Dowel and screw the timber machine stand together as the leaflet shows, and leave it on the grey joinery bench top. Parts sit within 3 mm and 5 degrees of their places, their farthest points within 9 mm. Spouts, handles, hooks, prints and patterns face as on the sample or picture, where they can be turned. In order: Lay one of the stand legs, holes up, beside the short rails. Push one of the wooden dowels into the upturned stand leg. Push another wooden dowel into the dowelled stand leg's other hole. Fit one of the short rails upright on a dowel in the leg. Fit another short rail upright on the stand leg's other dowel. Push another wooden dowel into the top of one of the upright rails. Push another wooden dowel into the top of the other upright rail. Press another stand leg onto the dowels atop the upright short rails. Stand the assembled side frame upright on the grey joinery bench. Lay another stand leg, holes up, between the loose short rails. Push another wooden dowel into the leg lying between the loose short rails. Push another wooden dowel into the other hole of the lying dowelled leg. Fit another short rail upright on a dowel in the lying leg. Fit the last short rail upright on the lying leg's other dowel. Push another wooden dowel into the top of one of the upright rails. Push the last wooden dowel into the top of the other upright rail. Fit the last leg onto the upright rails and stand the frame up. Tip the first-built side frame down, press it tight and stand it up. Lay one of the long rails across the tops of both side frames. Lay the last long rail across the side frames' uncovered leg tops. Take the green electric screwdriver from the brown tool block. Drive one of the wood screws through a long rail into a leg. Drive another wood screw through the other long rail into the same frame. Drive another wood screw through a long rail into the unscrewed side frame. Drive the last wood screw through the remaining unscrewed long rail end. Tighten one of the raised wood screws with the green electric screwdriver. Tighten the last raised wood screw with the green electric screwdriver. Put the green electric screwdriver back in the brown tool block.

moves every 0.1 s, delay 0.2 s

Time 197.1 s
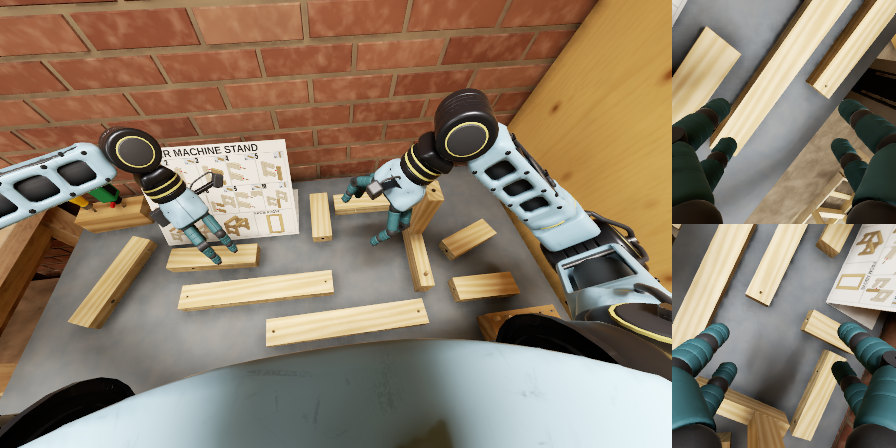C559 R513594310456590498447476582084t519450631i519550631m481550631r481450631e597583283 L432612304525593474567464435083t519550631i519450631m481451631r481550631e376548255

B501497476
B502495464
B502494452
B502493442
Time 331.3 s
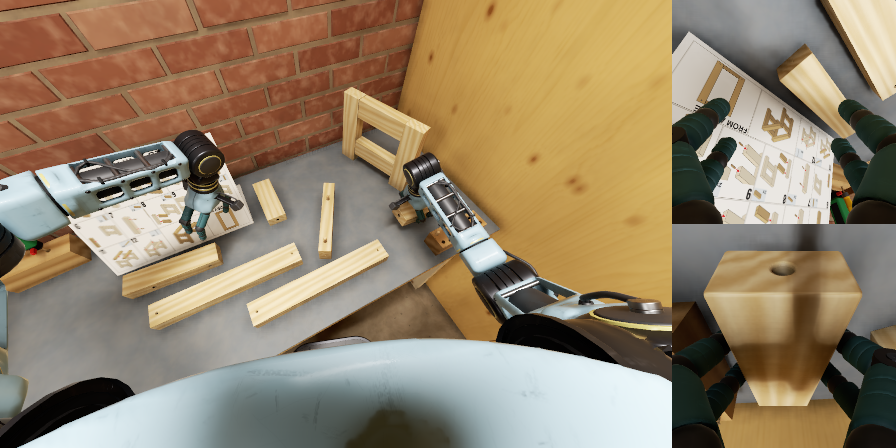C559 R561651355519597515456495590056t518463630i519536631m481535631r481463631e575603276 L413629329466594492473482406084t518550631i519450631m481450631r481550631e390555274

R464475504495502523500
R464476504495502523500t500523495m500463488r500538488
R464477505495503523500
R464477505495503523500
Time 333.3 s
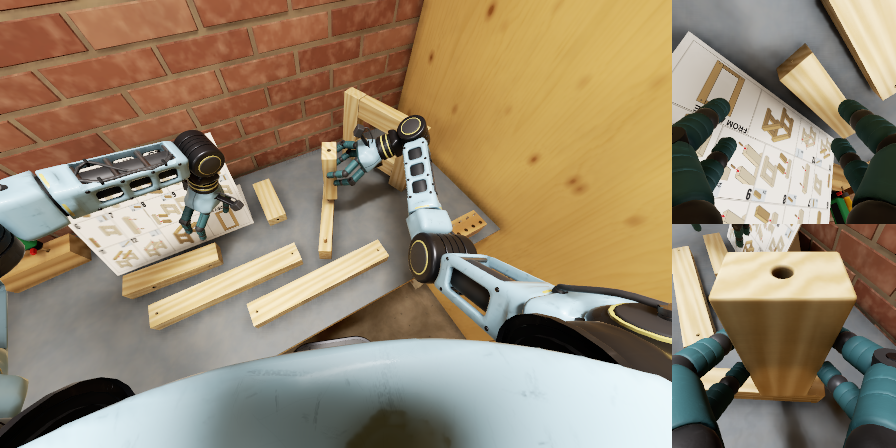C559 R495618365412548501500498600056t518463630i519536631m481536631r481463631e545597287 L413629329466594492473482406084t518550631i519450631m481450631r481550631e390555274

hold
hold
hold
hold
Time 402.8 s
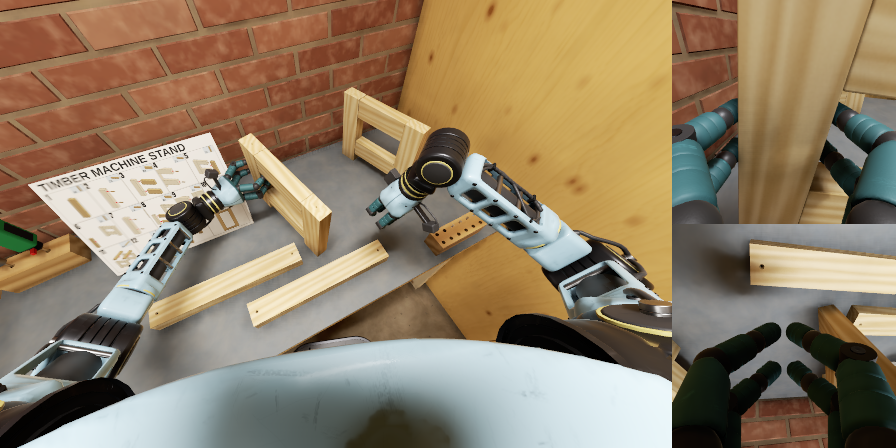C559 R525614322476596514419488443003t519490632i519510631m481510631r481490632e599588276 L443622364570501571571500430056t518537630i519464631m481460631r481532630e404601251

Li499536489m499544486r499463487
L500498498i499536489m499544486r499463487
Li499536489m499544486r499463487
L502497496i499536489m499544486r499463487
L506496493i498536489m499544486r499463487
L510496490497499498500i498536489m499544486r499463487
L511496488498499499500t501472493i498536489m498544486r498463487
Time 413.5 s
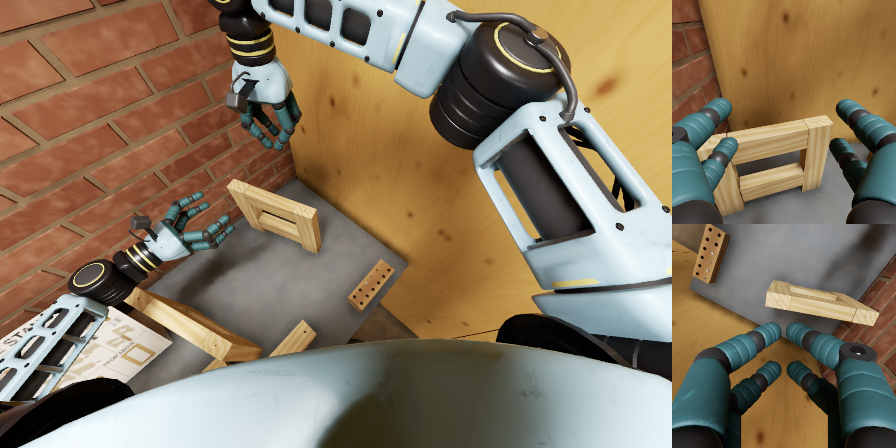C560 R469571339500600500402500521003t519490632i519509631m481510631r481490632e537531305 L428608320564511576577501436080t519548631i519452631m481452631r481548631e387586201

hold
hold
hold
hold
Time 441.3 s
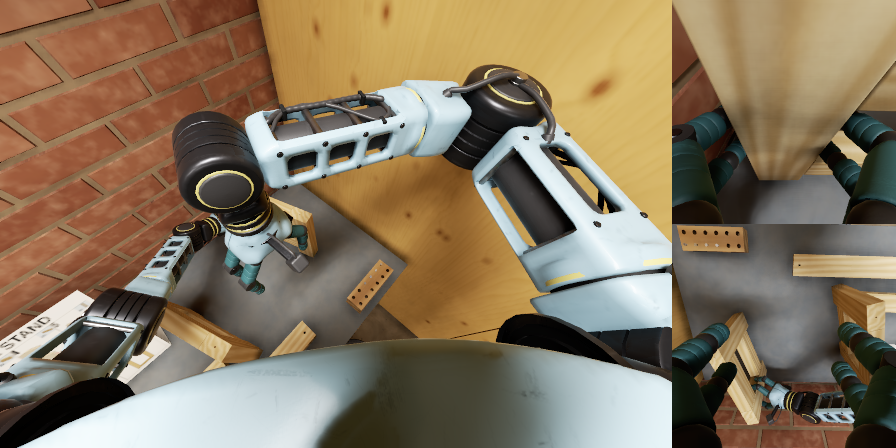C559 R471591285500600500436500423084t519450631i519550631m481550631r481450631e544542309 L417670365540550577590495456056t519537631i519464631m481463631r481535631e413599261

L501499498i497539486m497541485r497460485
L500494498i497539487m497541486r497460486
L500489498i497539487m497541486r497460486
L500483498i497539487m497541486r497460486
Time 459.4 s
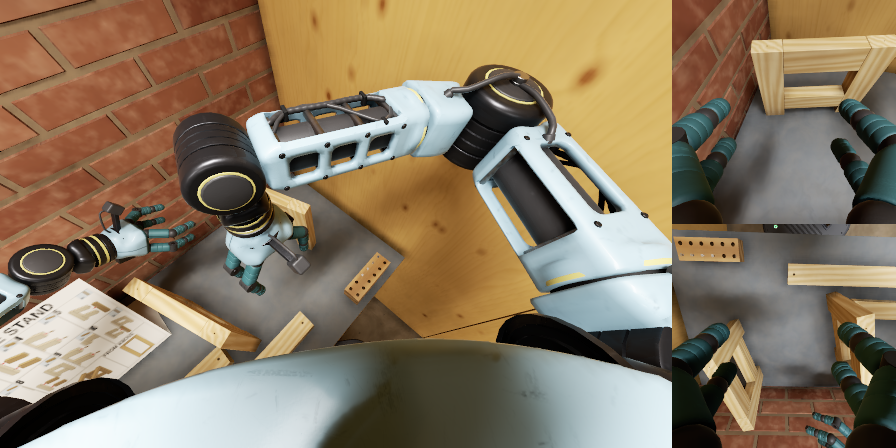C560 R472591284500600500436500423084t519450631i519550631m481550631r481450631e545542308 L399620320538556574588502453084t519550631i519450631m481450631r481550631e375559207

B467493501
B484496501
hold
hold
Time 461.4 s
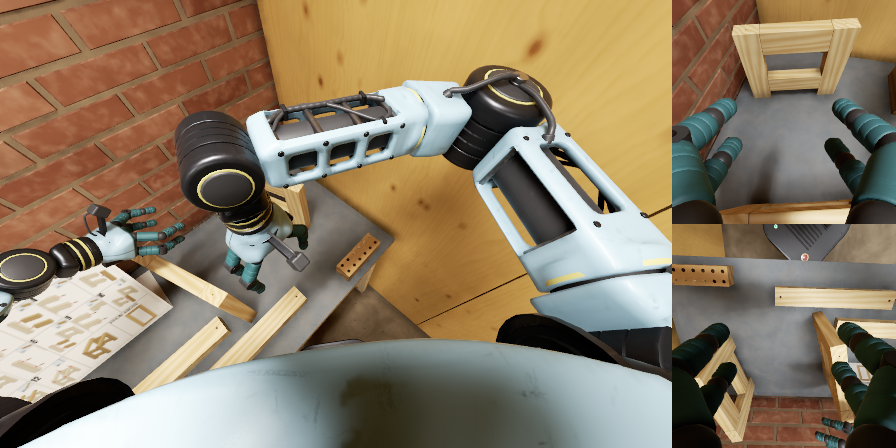C559 R472591286500600500436500423084t519450631i519550631m481550631r481450631e544542310 L393617314534558574588508453076t519547631i519454631m481454631r481546631e379565199

L478525445495499521500e548533457
L482530446492498520500e548528465
L485534447488498519500e547525472
L488537448486498517500e547525479
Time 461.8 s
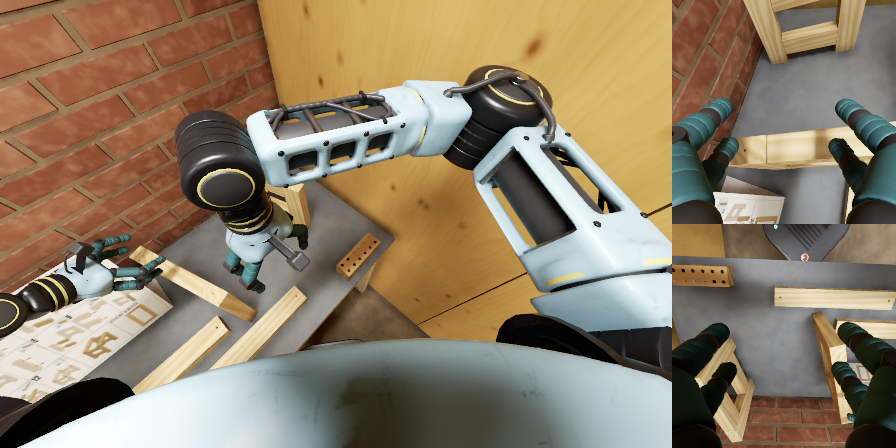C559 R472591286500600500436500423084t519450631i519550631m481550631r481450631e544543311 L384625296518567572584527454079t519548631i519452631m481452631r481548631e395576183

L489539449483499515500e544525486
L491541451481499513500e542525493
L492543452479500511500e537525500
L493544454478501508500e532525505
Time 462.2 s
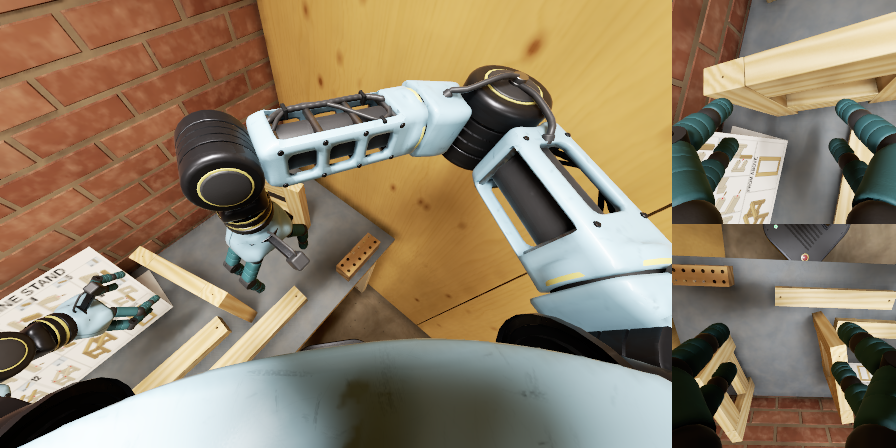C559 R471591286500600500436500423084t519450631i519550631m481550631r481450631e544543310 L379638278503581559579534450079t519548631i519452631m481452631r481548631e411585177

L494545456477501506500e518516505
L494545457477502504500
L494546458477503502500
L493547459477504500500
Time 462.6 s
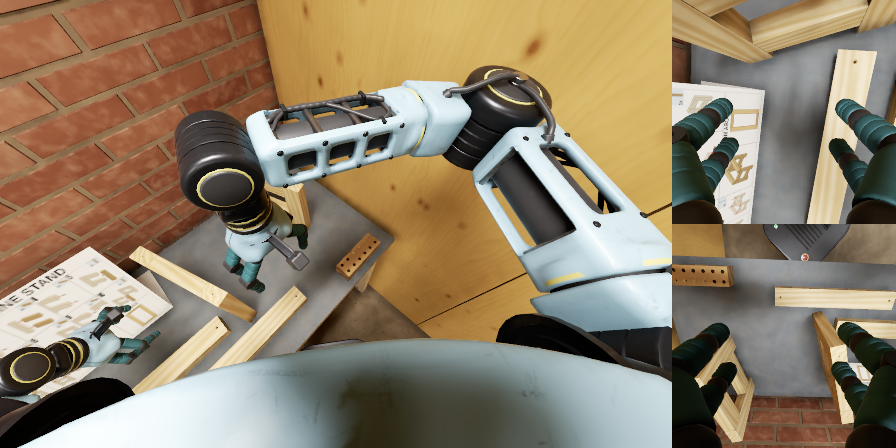C559 R471591286500600500436500423084t519450631i519550631m481550631r481450631e544543310 L376654262496593536576526441079t519548631i519452631m481452631r481548631e419591178

L493548460477504498500
L493548462478504497500
L494549464483503498500
L494549467489502499500
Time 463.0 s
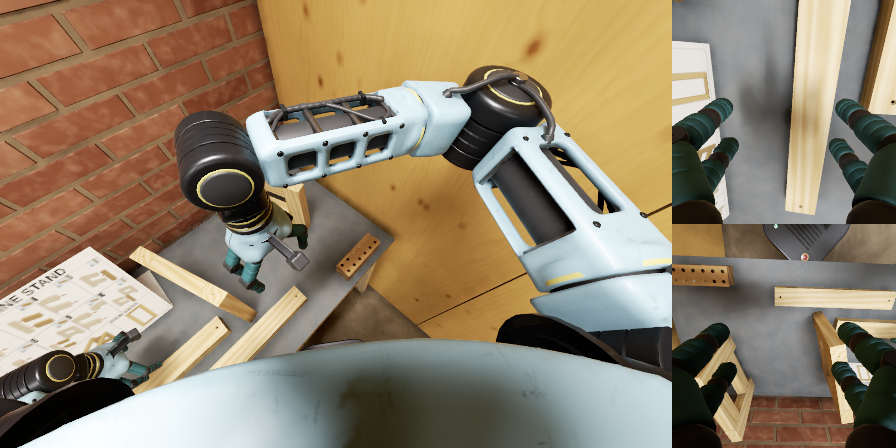C559 R471591286500600500436500423084t519450631i519550631m481550631r481450631e544543310 L373672247499600510573508433079t519548631i519452631m481452631r481548631e413591181

L496543473
L498534481
L500521490
hold
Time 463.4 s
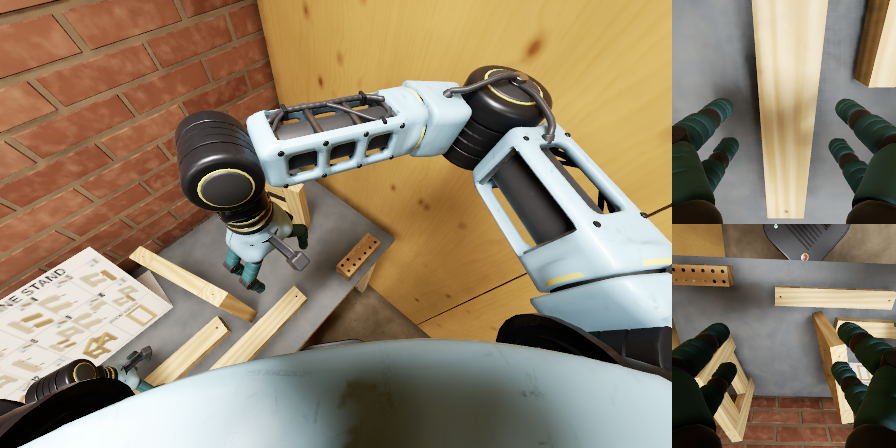C559 R471591286500600500436500423084t519450631i519550631m481550631r481450631e544543310 L371688237500600500572500431079t519548631i519452631m481452631r481548631e412594185

hold
hold
hold
L501499499
hold
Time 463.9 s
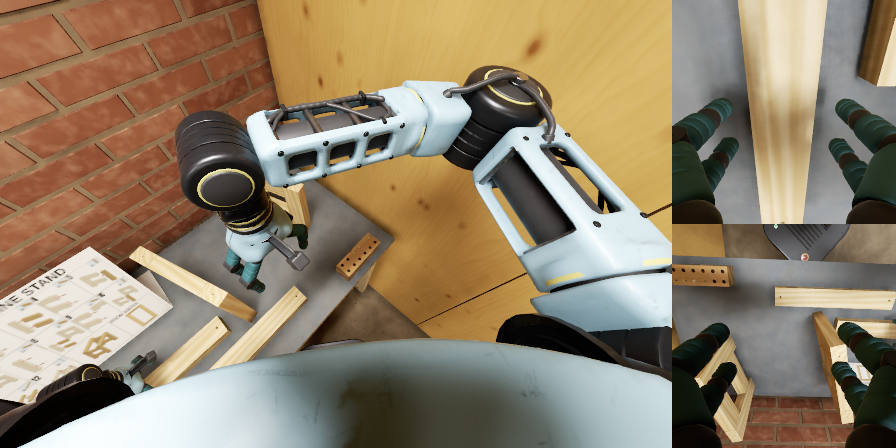C559 R471591286500600500436500423084t519450631i519550631m481550631r481450631e544543310 L371690236500600500572500431079t519548631i519452631m481452631r481548631e412595186

hold
L501500500
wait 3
L500509500
L500519500t500493500i500505500m500506500r500493500
L500526500t500487500i500511500m500512500r500487500
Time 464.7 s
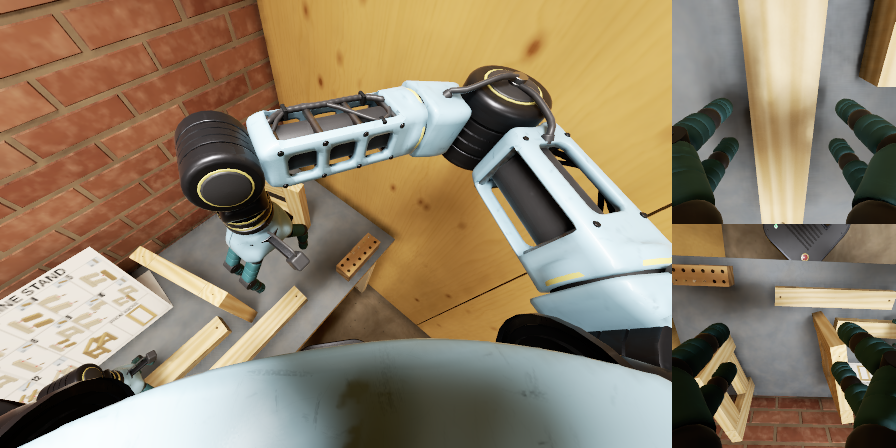C559 R471591286500600500436500423084t519450631i519550631m481550631r481450631e544543310 L371691237500600500572500431079t519548631i519452631m481452631r481548631e412595186

L500526500i500511500m500512500
L501517500t500494500i500510500m500505500r500495500
L501508500t499500500i500505500
Lt500496500m500506500r500494500
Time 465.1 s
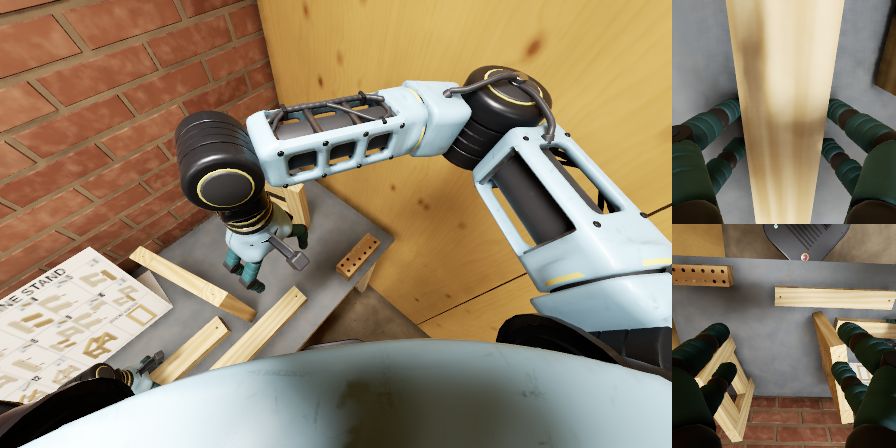C559 R471591286500600500436500423084t519450631i519550631m481550631r481450631e544543310 L371700237500600500572500431060t519538631i519461631m481461631r481538631e412599191

Lt500490499i500514498m500515498r500484498
Lt500484498i500523496m500524496r500476496
Lt500483497i500525495m500526495r500475495
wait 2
R510508502501505500500 L501488499
R520518505503510500500 L501475499
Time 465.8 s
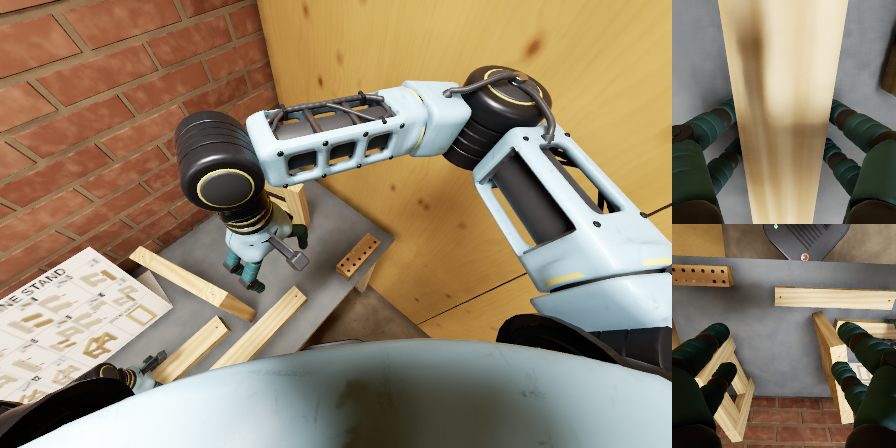C559 R471591286500600500436500423084t519450631i519550631m481550631r481450631e544543310 L371700237500600500572500431057t519536631i519462631m481463631r481536631e412599192

R530527507504515500500 L501459498500499499500
R536531508505519500500 L503449497501498498500
R538534508505521499500 L504439495502496495500
R537535509506522499500 L504434493503493493500
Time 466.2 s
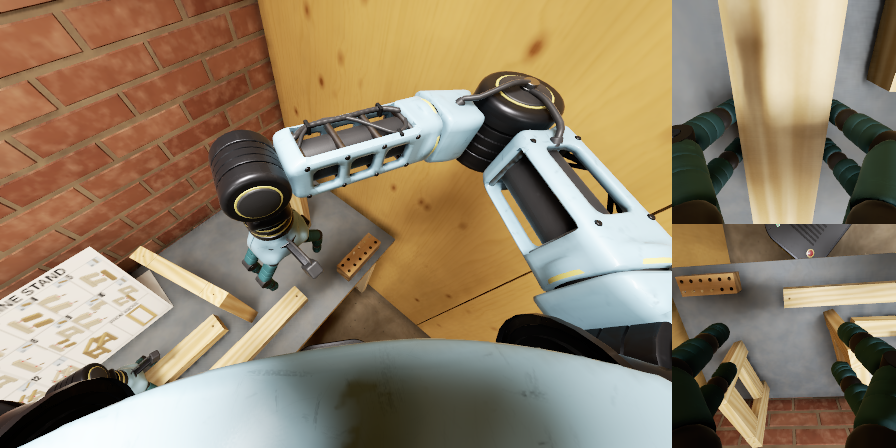C559 R480599289500600504425503434084t519450631i519550631m481550631r481450631e553546311 L372689236501600500573500432057t519536631i519462631m481463631r481536631e413594185

R536536509506522499500 L505432492503491490500e513487481
R535535509506523499500 L506432491504490488500e522500488
R536535508506523499500 L509433491504489488500e527508495
R537535508506522499500 L511433493504490488500e522508498
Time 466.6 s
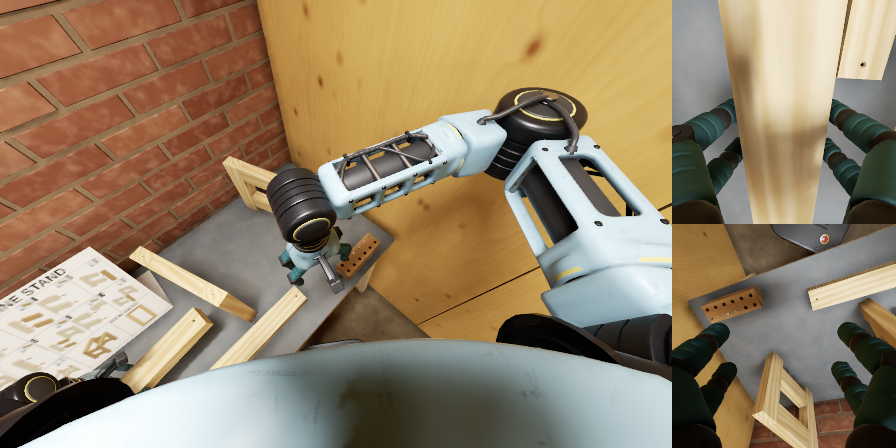C559 R492612293503599511410507457084t519450631i519550631m481550631r481450631e563550311 L373666234511599504579494439057t519536631i519462631m481463631r481536631e416589178

R537536508506522499500 L514435500504490489500
R536536508506522499500 L516437508504491489500e497497498
R535536508506522499500 L516445524503493489500e484498504
R535536508506522499500 L516453538502494489500e474503513
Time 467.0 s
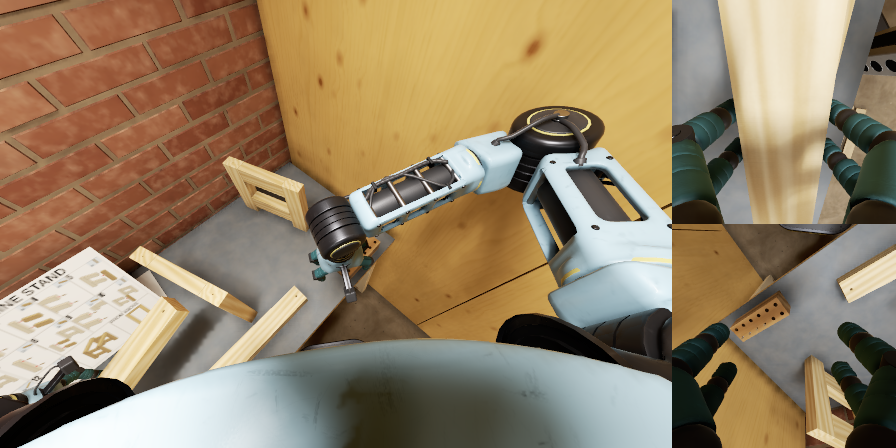C559 R504625296508598516402510484084t519450631i519550631m481550631r481450631e571555309 L377644234523597512585486449057t519536631i519462631m481463631r481536631e422590177

R535536507506522499500 L513464551500495491500e462501520
R535536508506522499500 L512472559498495494500e454498525
R536536507506522499500 L510479564497495498500e448490528
R536537507507522499500 L509484566496496502500e446487534
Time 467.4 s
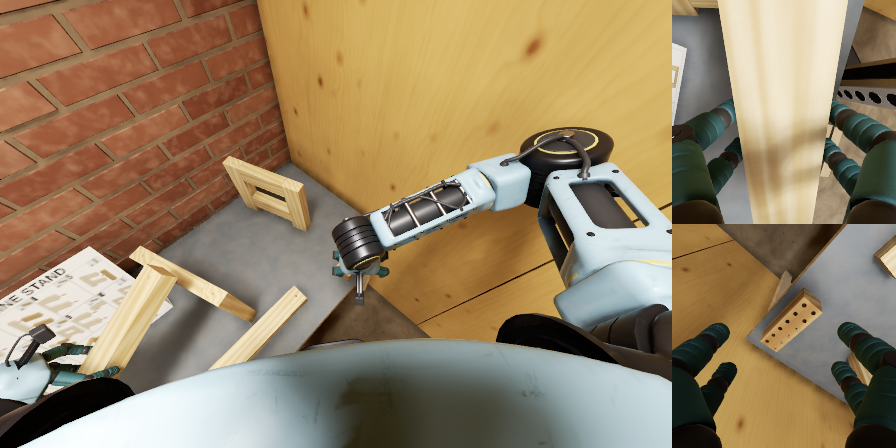C559 R516637299514597520401512512084t519450631i519550631m481550631r481450631e579561306 L382630250532594513586477454057t519536631i519462631m481463631r481536631e410590182

R536537507507523499500 L509488567496496504500e448487541
R536536506506523500500 L508490568496497506500e451488549
R536536506506522500500 L507491568497498507500e455485556
R536536506506522499500 L506492568498499508500
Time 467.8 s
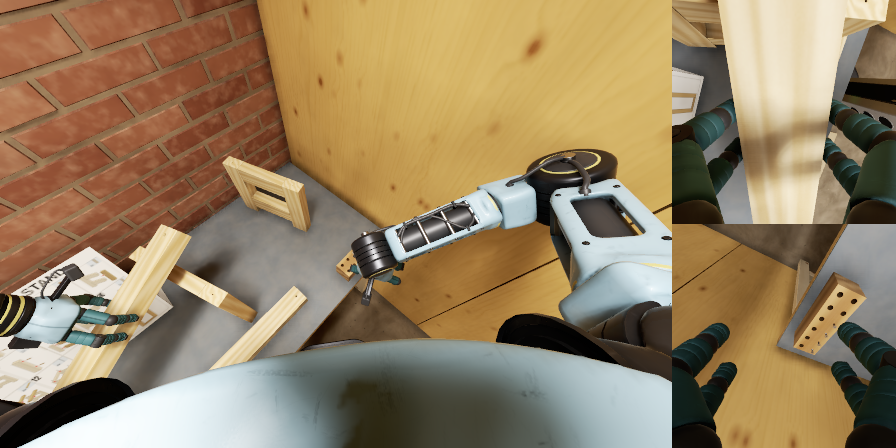C559 R527649302520595523407511536084t519450631i519550631m481550631r481450631e584565303 L384627270529595509588477459057t519536631i519462631m481463631r481536631e396586191

R536536506506522499500 L505494568498499508500
R536536506506522499500 L504495568498499509500
R536536505506522500500e509512489 L502496567498500509500e485487570
R537536505507522500500 L501496566499500510500e503506572
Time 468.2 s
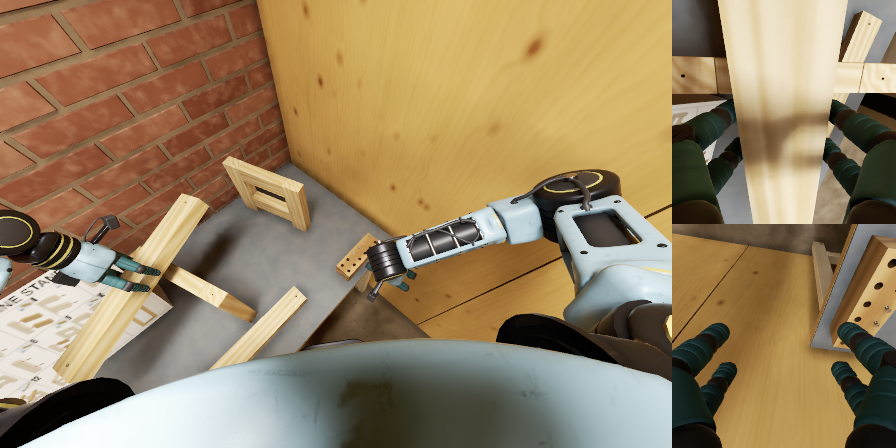C559 R541663304528593522423508563084t519450631i519550631m481550631r481450631e591572296 L387626296519598504590484461057t519536631i519462631m481463631r481536631e378577217

R537535505507522500500 L502496568500501510500
R536534505506521500500 L505497569500502511500
R533530504505518500500 L506498569500503510500
R528525503504514500500 L507500569500503509500
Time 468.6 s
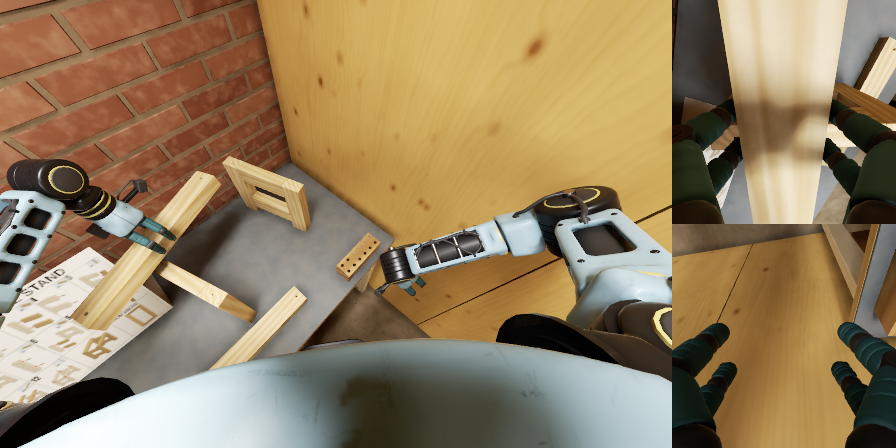C559 R553676306534591521442503582084t519450631i519550631m481550631r481450631e593576292 L387626319508600501591493460057t519536631i519462631m481463631r481536631e382581242

R518515501503509500500 L507503566500502506500
R508507500501504500500 L507506562
R502501499 L506510548
L504512533
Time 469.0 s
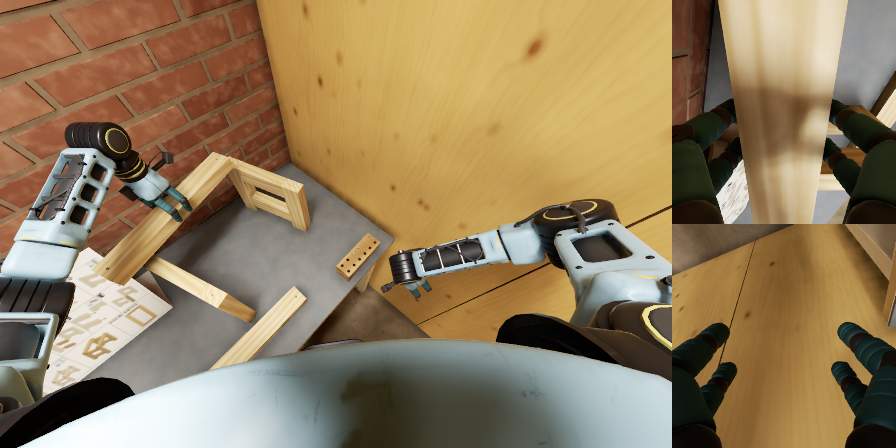C559 R560683307537591520454500589084t519450631i519550631m481550631r481450631e594579289 L388628342501600499591498458057t519536631i519462631m481463631r481536631e394580266

L502508517
L501503506
hold
hold
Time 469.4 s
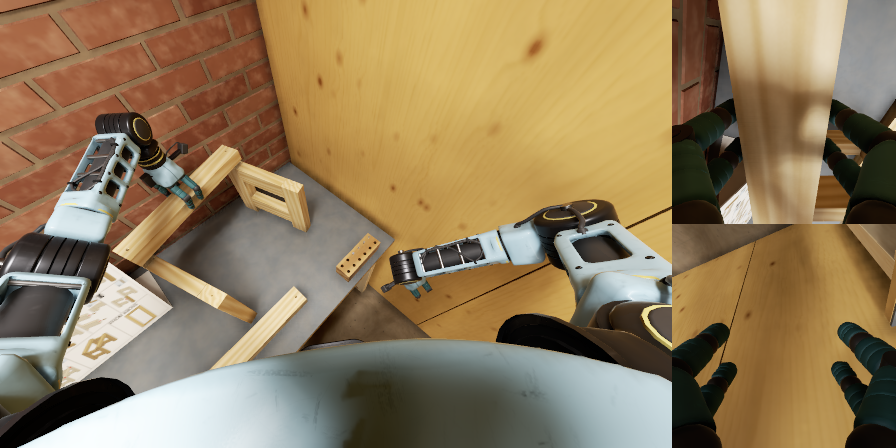C559 R560683307537591519454500589084t519450631i519550631m481550631r481450631e594579289 L389632351501600499591499458057t519536631i519462631m481463631r481536631e401577274

hold
L501497499
hold
R500500499
R499500500 L501496498
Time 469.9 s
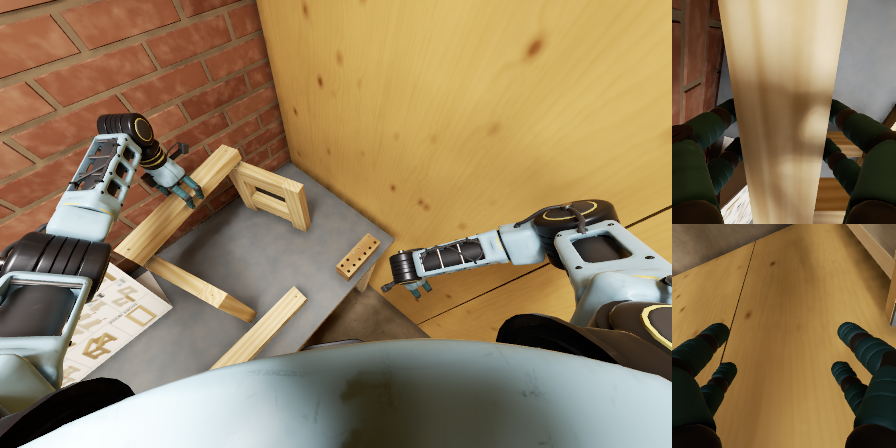C559 R560683307537591519454500589084t519450631i519550631m481550631r481450631e594579290 L389632351500600500591500458057t519536631i519462631m481463631r481536631e401577275

hold
hold
hold
hold
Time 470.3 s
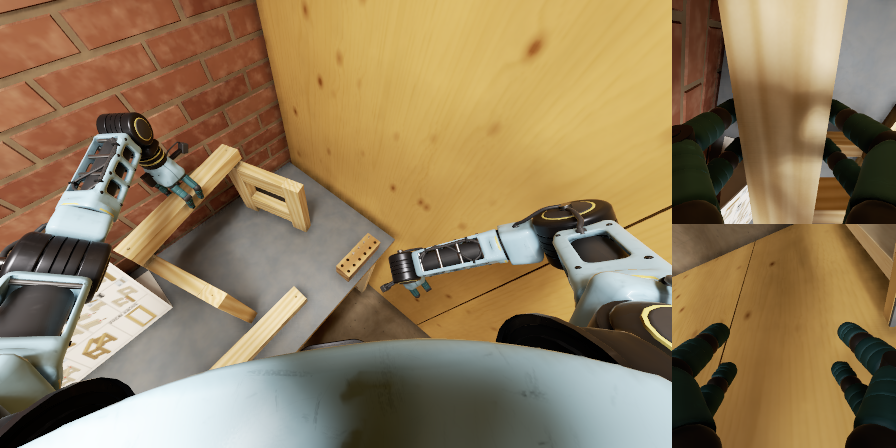C559 R560683307537591519454500589084t519450631i519550631m481550631r481450631e593579290 L389632351500600500591500458057t519536631i519462631m481463631r481536631e401577275

L501501498500500501500
L501505498
L501507498
L501506498
L501503498
hold
